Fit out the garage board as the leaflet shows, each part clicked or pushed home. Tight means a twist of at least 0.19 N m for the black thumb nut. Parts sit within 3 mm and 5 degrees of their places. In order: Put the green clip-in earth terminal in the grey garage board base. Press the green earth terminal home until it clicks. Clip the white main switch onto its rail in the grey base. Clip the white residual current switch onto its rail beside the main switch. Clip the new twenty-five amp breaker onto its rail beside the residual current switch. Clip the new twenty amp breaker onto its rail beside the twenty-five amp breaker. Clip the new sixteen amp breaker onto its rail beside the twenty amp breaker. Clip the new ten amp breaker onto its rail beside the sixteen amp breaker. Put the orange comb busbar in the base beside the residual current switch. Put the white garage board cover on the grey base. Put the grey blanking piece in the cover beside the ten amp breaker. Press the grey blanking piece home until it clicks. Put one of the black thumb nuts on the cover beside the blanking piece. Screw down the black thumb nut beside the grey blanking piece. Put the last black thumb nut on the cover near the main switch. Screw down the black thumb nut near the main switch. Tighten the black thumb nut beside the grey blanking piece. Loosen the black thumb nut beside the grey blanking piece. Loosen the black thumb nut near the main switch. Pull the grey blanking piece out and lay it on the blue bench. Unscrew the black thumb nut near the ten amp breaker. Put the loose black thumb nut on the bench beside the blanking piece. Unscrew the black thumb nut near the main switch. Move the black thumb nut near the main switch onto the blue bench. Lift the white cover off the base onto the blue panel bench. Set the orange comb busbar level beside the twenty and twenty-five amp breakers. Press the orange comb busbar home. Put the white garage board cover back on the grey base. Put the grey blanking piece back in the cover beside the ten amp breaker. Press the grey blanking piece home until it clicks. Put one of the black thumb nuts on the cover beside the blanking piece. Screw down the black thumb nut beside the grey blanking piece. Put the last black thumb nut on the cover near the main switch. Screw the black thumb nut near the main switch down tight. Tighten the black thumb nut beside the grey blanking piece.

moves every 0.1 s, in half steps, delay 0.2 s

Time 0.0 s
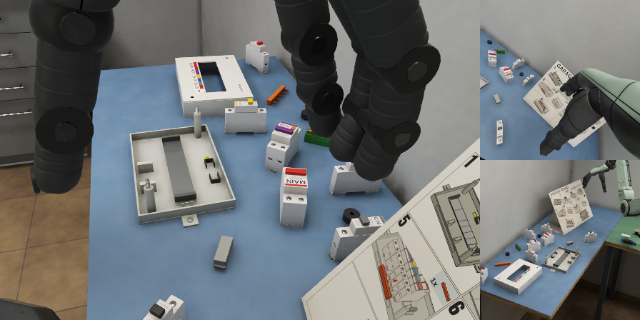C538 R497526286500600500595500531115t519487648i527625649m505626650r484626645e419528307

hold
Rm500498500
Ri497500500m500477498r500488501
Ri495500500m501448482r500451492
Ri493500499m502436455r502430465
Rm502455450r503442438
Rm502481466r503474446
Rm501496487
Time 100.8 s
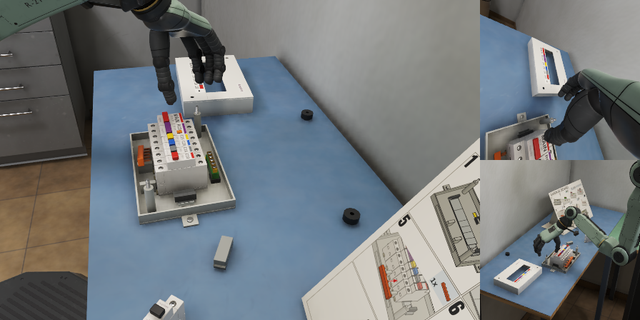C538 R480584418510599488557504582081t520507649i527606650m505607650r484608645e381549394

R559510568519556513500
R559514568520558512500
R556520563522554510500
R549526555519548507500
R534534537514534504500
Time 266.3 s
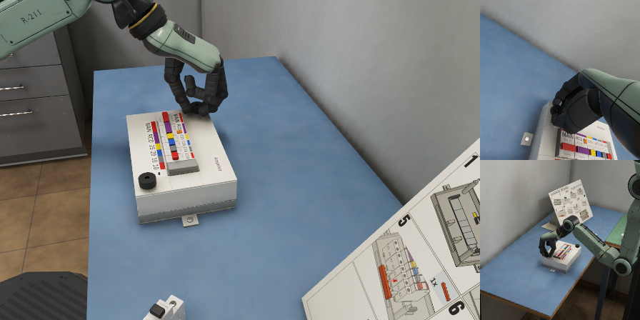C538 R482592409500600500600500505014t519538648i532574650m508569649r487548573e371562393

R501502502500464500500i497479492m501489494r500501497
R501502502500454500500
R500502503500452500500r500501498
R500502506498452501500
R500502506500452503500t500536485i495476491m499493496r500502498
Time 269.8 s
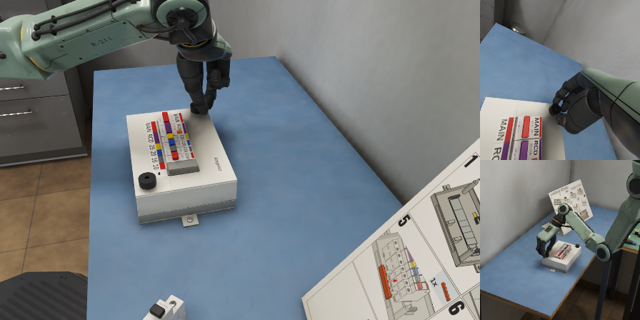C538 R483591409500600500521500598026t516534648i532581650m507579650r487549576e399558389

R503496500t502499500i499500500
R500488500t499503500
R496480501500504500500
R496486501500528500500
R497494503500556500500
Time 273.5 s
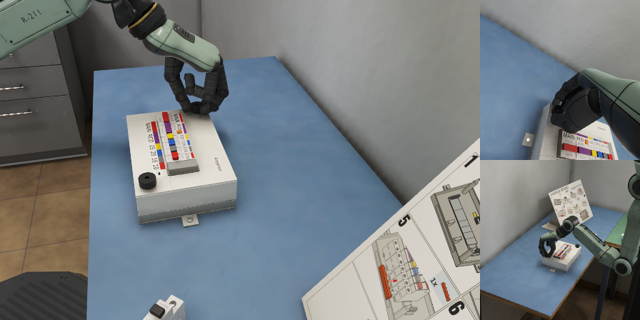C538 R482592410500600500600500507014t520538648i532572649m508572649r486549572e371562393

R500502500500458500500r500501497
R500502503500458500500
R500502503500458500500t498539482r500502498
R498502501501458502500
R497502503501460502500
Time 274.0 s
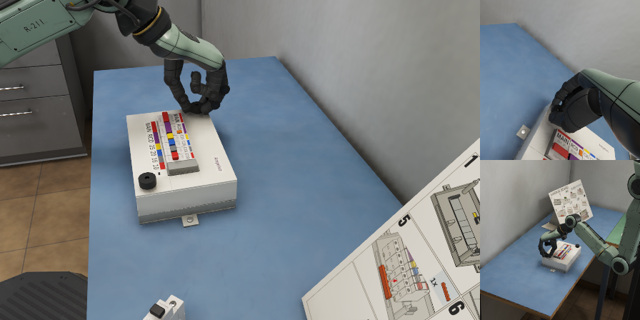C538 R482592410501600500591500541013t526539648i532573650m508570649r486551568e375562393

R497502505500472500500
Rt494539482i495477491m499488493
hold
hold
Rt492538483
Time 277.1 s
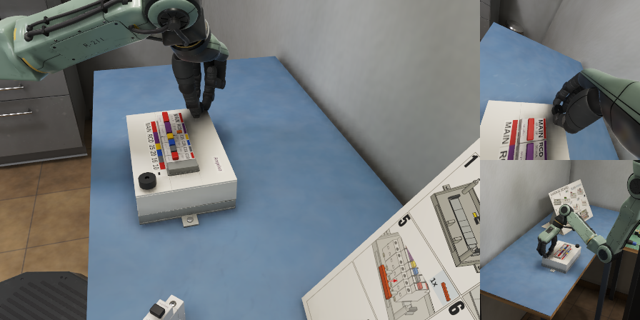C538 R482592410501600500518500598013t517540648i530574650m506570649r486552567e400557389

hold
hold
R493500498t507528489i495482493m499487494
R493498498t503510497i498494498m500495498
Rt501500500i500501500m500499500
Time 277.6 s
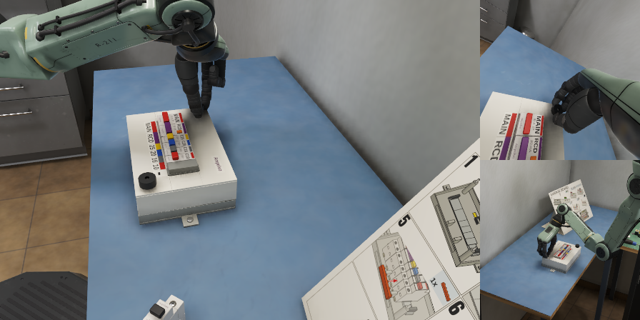C538 R482592410501600501512499599013t516540648i533573650m507571649r486552567e401557389

R494498500t501499500m501500500
R494496500i500501500
R494496500t501500500m500500499
R494496500t500498500i500502500m500502499
R494494500t501493500i499506500m500506499r500498504
R497486500t503489500i498510500m500510499r500497507
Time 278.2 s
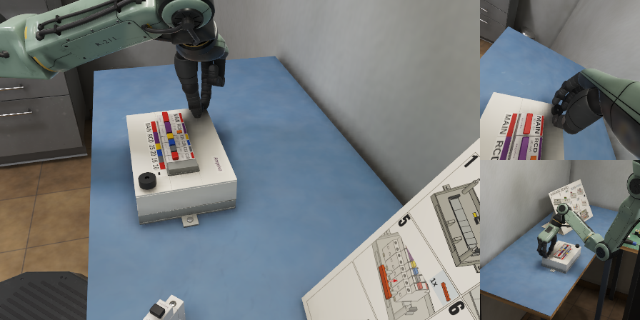C538 R482591409500600500512500599018t516538648i534576650m508575650r486552567e401557389

R498482501500506500500t503492501i498506500m500509500r500497508
R500486500500530500500t502497501m500505501r500499507
R501496502500554500500m500500501r500500505
R498500501500566500500r500500504
R497500503500568500500
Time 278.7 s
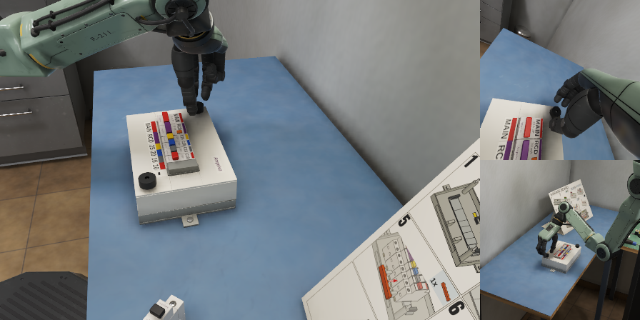C538 R482588409500600500527500596038t519528649i531584650m508586650r487549577e396559389

R500500503500568500500
R501500502499568498500
R501500502499568498500i499500500
R501500502499568498500
R501506502499566498500
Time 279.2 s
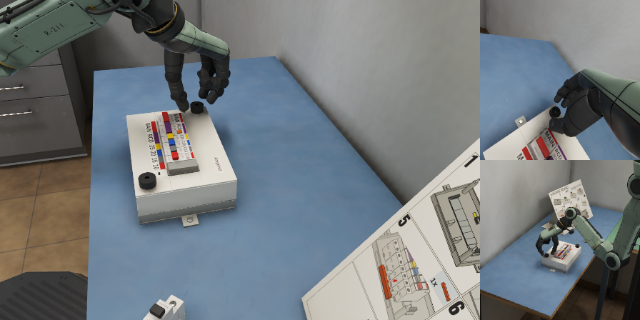C538 R482588410499600500580501560036t519529649i531584650m508584650r487549580e379562392

R501514502500564497500
R501518502500562500500
R501516502500562500500
R501512502499544498500
R501506502499518498500
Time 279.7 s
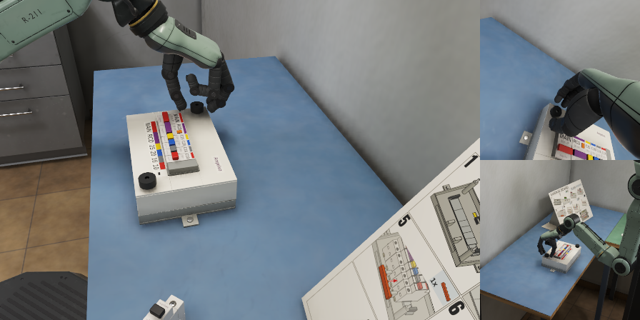C538 R482591410499600501600501503036t519529649i530584650m508584650r487549580e372562393

hold
R500504500500500500500
Rt502502500m500499500
Rt501505500i500497500m500496500
Rt501506500i500495500m500495500
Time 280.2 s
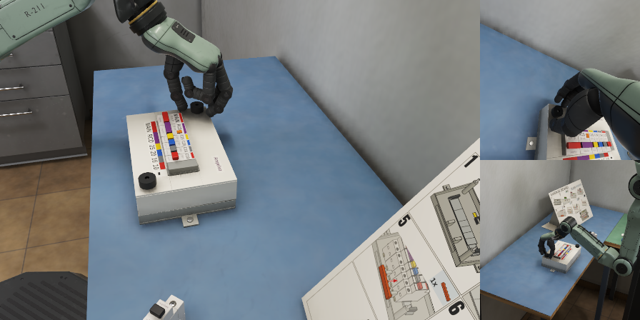C538 R482592410500600500599500488037t518528649i530584650m508584650r487549580e372562393

Rt501506500m500495500
Rt501506500i500495500m500495500
Rt501506500i500495500m500495500
Rt500506499i500495500m500495500
Rt500507499i500495500m500495500
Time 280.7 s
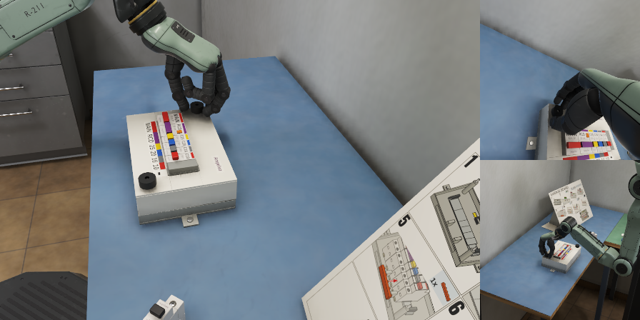C538 R482591410500600500599500488025t519533649i530578650m508577650r487549580e372562393

Rt500502499i500495500m500495500
Rt501512497i500495499m500495498r500500499
Rt504531489i498487495m499487493r500500497
Rt507548477i496479490m499480488r500500496
Rt507551474i496477490m499478488
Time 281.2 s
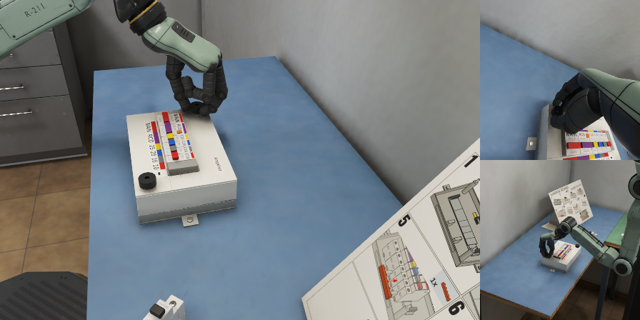C538 R482592410500600500599500488017t519536649i531572650m508571650r487549578e371562393

Ri496476489r500500497
Rr500500497
Rr500500497
Rr500501497
R501504504500490500500
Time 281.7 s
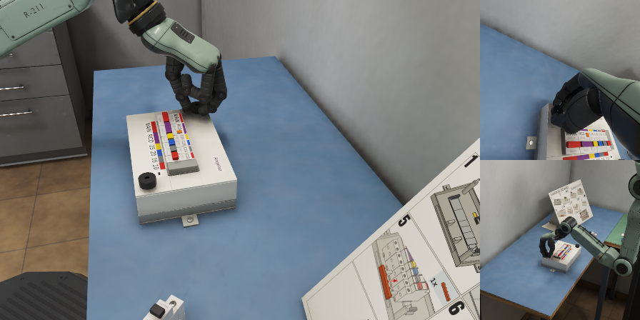C538 R482592410500600500599500488015t519538648i530573650m510571649r487549573e371562393

R501504504500476500500r500501497
R501504504500468500500
R500504503500464500500r500501497
R500504503500464500500
R500504503500466500500
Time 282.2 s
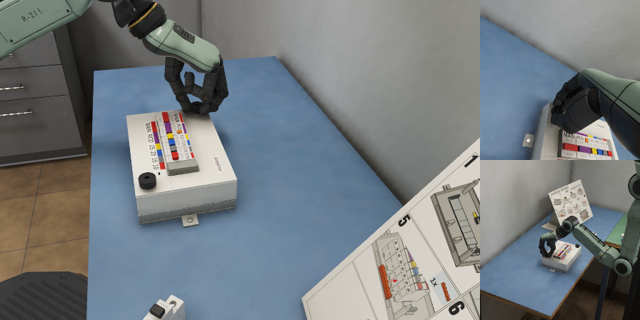C538 R482592410500600500600500508015t520538648i530573650m510571649r486550569e371562393

R500502503500474500500
R500502503500486500500
hold
hold
R498504504500480500500
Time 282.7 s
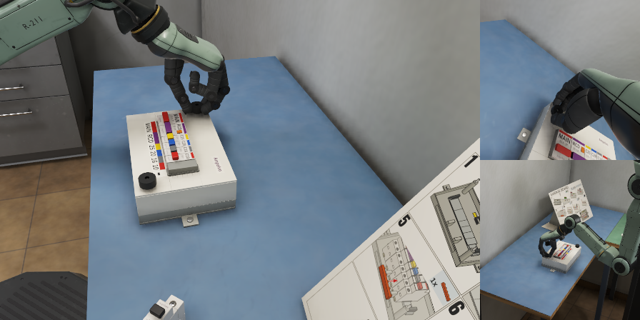C538 R482592410500600500597500526015t520538648i530573650m510571649r486551568e372562393

R498504504500462500500
R497504503500472500500
hold
hold
R497504503501478502500
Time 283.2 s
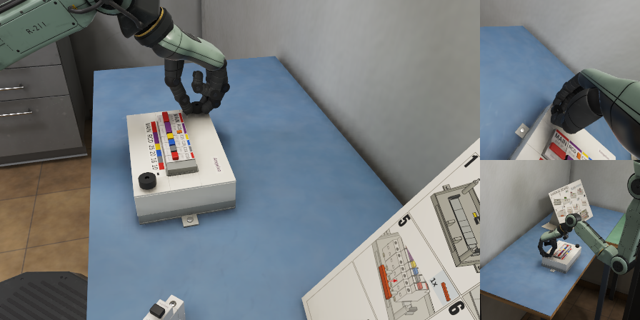C538 R482592410501600500591499541015t520538648i530573650m510571649r486551568e375562393

R497504503501462502500
R497504503500472500500
hold
hold
R496504501500476503500
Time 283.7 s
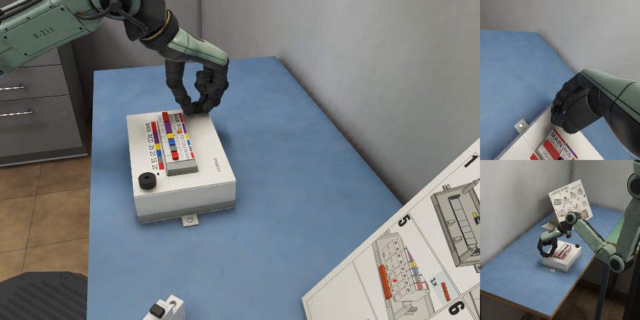C538 R482592410501600500582499557015t520538648i530573650m510571649r486551568e378562392

R496504501500456503500
R496504501500450500500
R494504500500450500500
R494504500501450502500
R494504500500450503500
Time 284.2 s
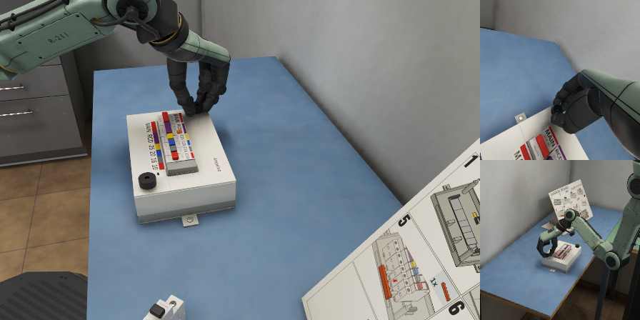C538 R482592410501600500559500581015t520539648i530574650m510571649r486551568e386561391

R493504498498450501500
R493504498500454500500
R493504498501470502500
hold
hold
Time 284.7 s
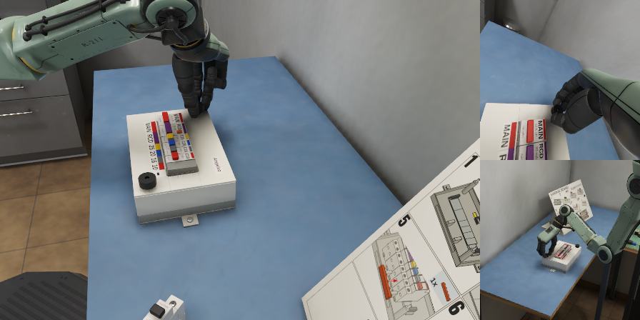C538 R482592410501600500524500597015t520539648i530574650m510571649r486551568e398558389

R493502498t505537484i497480492m497482491r500501500
R493500498t501513496i499493498m499494497
Rt500499500i500501500m501500500r500499500
Rm501500500r500499500
Rt500499500i499500500m501500500
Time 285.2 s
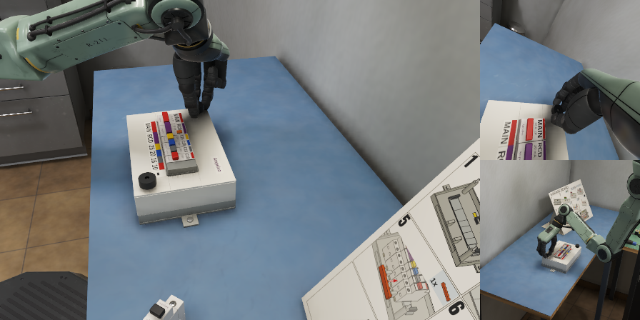C538 R482592410500600500523500597017t520538648i531575650m509573650r486551568e398558389

Ri499500500
R495498497t501498499i500502499m501502499
R496492498t501494499i500507499m500506499r500499503
R496478498500498500500t500491500i500511499m499510499r500499506
R497466500t500494501i500508501m499509500r500498509
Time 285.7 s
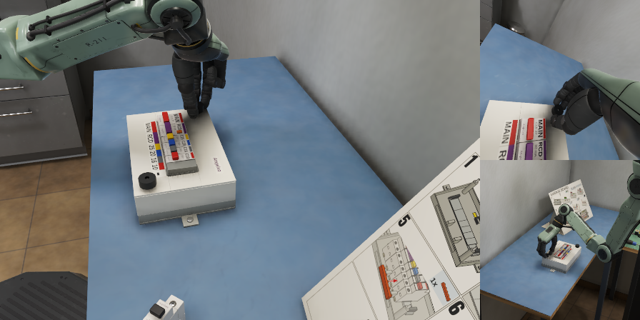C538 R482591410500600500523500597025t520534648i531579649m510578650r487550568e398558389

R500470500i500502501m499504501r500499507
R503482500t500500501i500497501m499499501r500500505
R502492499i500497500
Rr500500502
hold
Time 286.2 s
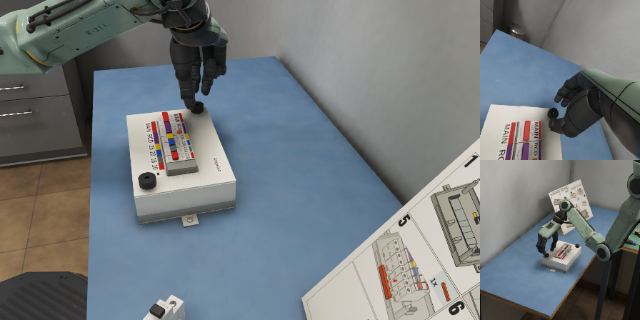C538 R482585409500600500522500597037t520528649i531584650m508584650r487549579e400557389

R498500501
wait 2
Rt500499500i500502500m500499499
Rt499490501i498512502m499490493
Rt499476502i495527502m498474474
Rt500466500i491534499m499473456
Rt501469497i492527496m502484456
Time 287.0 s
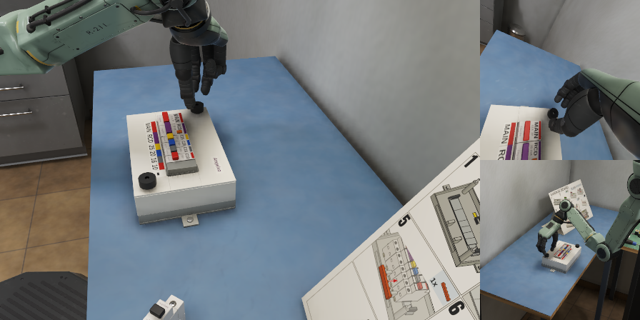C538 R481585409500600500522500597042t519523650i529592652m507576645r487548580e400557389

Ri494514496m501497472
Rm500498489
Rm501498493
hold
R501498489500508500500t500503501i500496501
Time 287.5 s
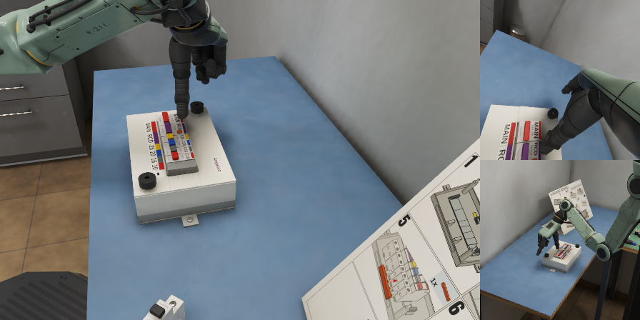C538 R481585409500600500522500597082t520487648i520622649m507553594r487548580e400557389

R500494469500520500500t500507501i500492501m500500499
R498492447500536500500t500510501i500490500
R498494429500550500500t500510500i500494499
R497496416500558500500t500510500
R498498410500562500500t500510500i500496499
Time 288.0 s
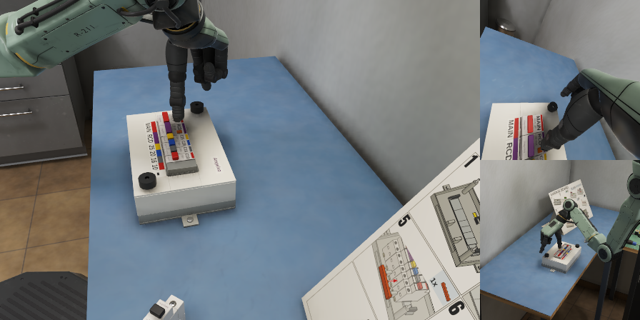C538 R481584401500600500542500591066t520496649i520610652m508552590r487548580e394559387

R499498409497564500500t500511500i500493500
R499498409497564500500t500511500i500491500
R499498418497560500500t500511500i500490500
R498500429497552500500t500504500i500495500m500500499
R499504446497538500500t501521498i502479498m500500497r500500497
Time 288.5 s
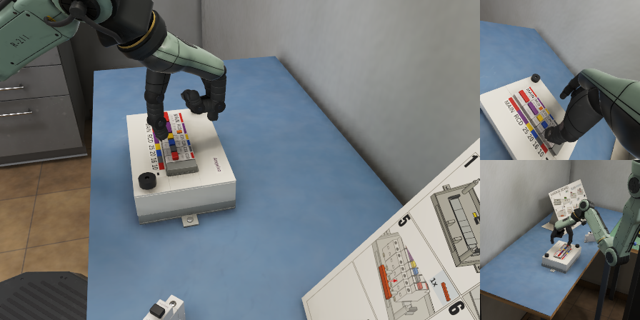C538 R481583376500600501585500552045t520512649i520601650m508552590r487548580e385561386

R500514463500526500500t499500500i500499500m499500500r500500501
R500516479500514500500t500504500i500496500m500500501r500500501
R499508493497504500500t499492500i498508500
Rt500496500i499504500
hold
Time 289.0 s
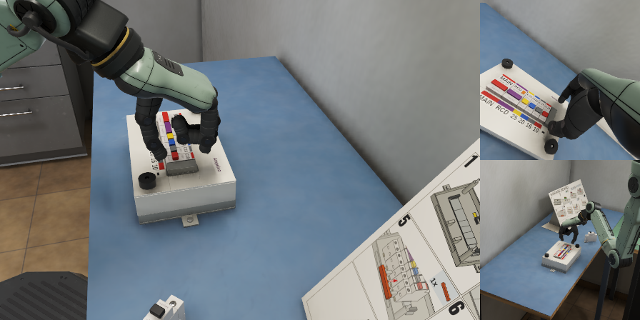C538 R481585365500600501596500527031t520522649i520591650m508552589r487548580e382561387

R501500502500500500500i500501500
R500510500500500497500
R497526500500502494500
R494534500500502494500
R496530501
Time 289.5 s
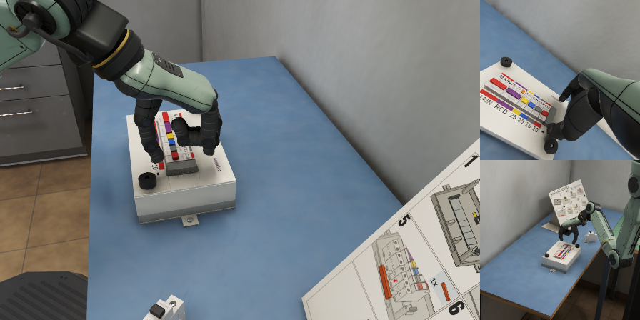C538 R481587365501600500596499527037t520517649i519594650m508552589r487548580e380562388

R498520501
hold
hold
hold
Rt500504500i500497500
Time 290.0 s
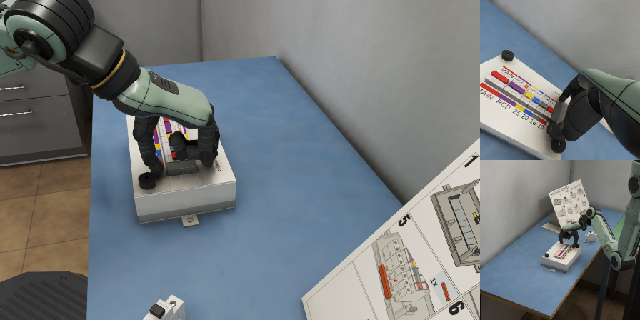C538 R481591365503600500596497526037t520517648i519594650m508552589r487548580e378562389

Rt500505500i500495500
Ri500495500
Rt500505500i500495500
Ri500495500
Ri500495500
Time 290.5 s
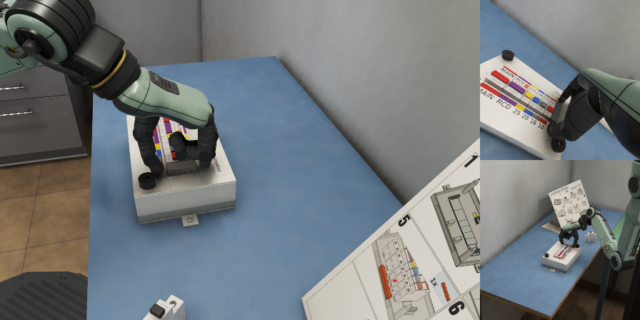C538 R480591365503600500596498526034t519518648i519590650m508552589r487548580e378562389

Rt500505500i500495500
Ri500499500
Rt500506500
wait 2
Rt500507500
hold
Rt500506500
Rt500506500
Rt500506500
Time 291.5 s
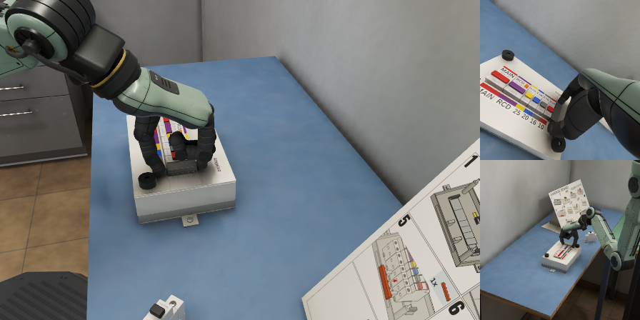C538 R480591365502600500596498526028t519522649i520586650m508552589r487548580e378562389

Rt500506500
Rt500506500
Rt500502500
Rt502520496i503481496m500500498r500500498
Rt504539488i506463487m500499496r500500496
Rt506552478i509451477
Rm500500496r500500496
Rt506552478i510452477m500500496r500500497
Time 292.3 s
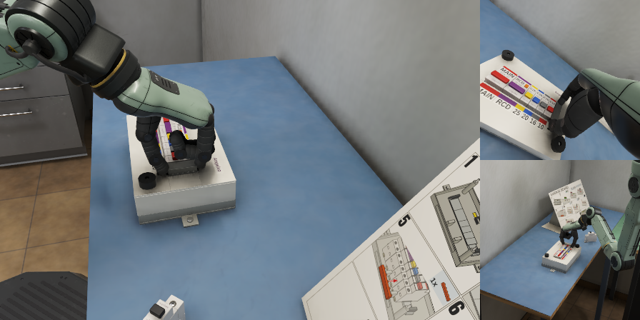C538 R480591365502600500596498526022t519527649i520583650m508552586r487548576e378562389

Rt506550479i509451477m500500496r500500497
Ri510450476m500500496r500501497
hold
Rm500500496r500501497
hold
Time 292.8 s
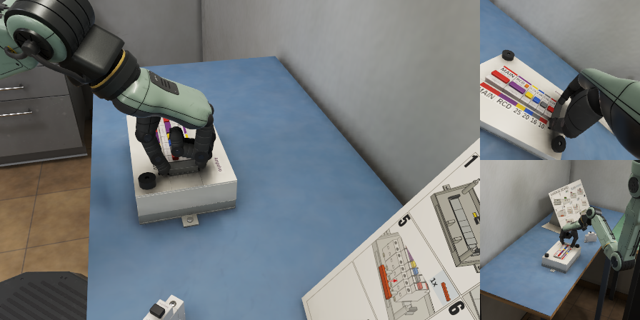C538 R480592365503600500596497526021t519528648i520585650m508552580r487549572e378562389

Rm500501497r500501497
hold
hold
R502500499500500500500m500501499r500501499
hold
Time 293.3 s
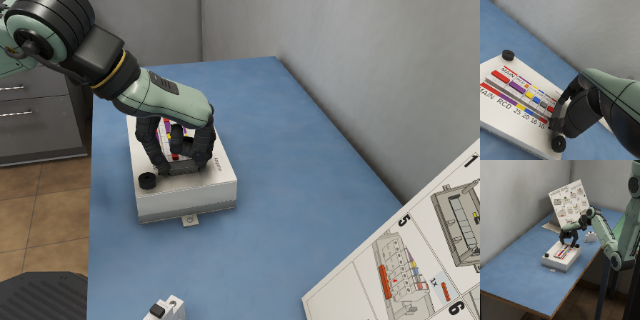C538 R480592365503600500596497526021t519528648i520585650m508553576r487551568e378562389

hold
R500500500
R500500500500500500500
hold
hold
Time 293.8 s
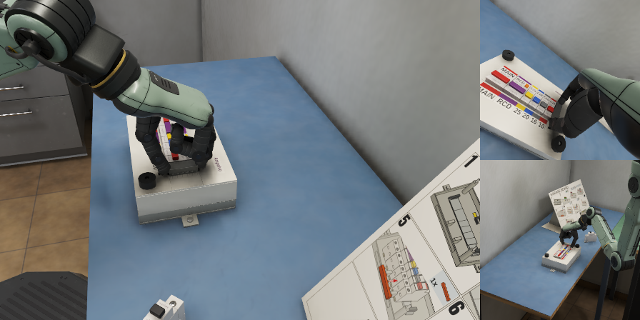C538 R480591365502600500596498527022t519529648i520585650m508554575r487551567e378562388

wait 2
Rt503526493i505472492
Rt500499500i500499500
Ri500501500
hold
Rt500501500i500501500
Rt500500499
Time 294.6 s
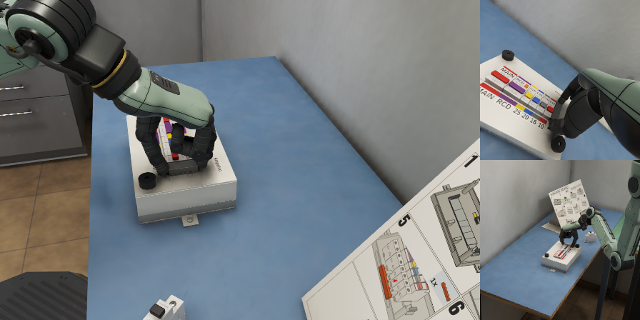C538 R480591365502600500596498526026t519526649i520587650m508554575r487551567e378562388

Rt500496500i500504500m500500501r500500501
Rt500493500i500507500m500499506r500498506
Rm500498509r500499506
Ri500502500m500498509r500499507
Ri500499500m500500507r500499506
Ri500497500m500501505r500498505
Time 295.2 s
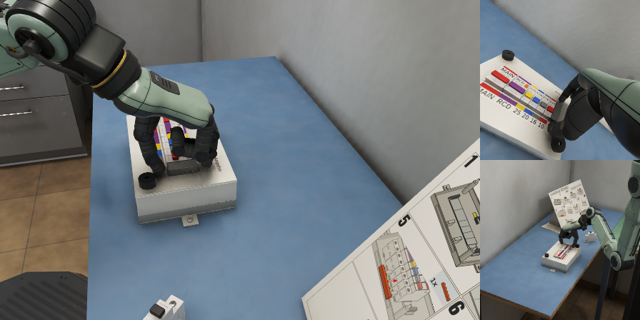C538 R480591365502600500596498526034t519519648i520594650m508552584r487550574e378562388

Rt501500500r500499503
hold
R500502500t501501500r500500501
R503508500498500504500
R504510502498500507500t501502500
R504510502499500508500t500503500
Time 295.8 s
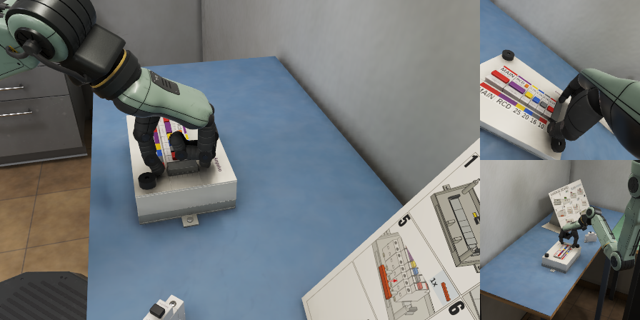C538 R480592365502600500596498526033t520519648i520591650m508553589r487548579e379562388

R501510502499500508500t500506500i501495500r500500499
Rt500513498i501488498m500500496r500500497
Rt499499500i499502500m500500501r500500501
Rr500500501
Ri500507502
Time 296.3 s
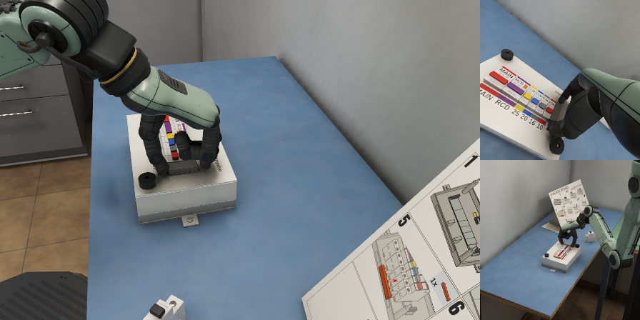C538 R481592365498600499596503526026t520524648i520586649m508553587r487548578e381561387

Ri500500501
Rt500501500i500498501
Rt500501500i500497500
hold
Ri500497500
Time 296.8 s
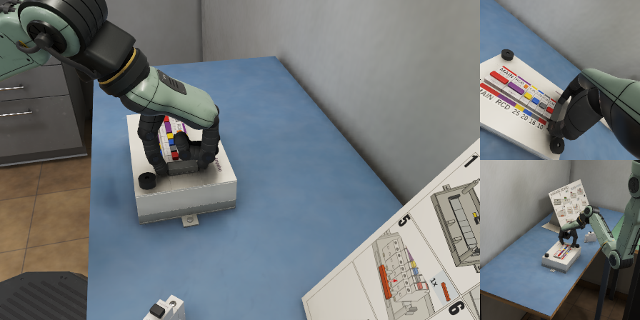C538 R481592366498600499596502527028t519522648i520585649m508552590r487548579e381561387

Ri500497501
hold
R497512500i500501500
Rt501520497i502483496m500500498r500500499
Rt503539489i506465487m500499496r500500496
Rt505551480i509453478
Rm500500496r500500496
Rt506551479i510453477m500500496r500500497
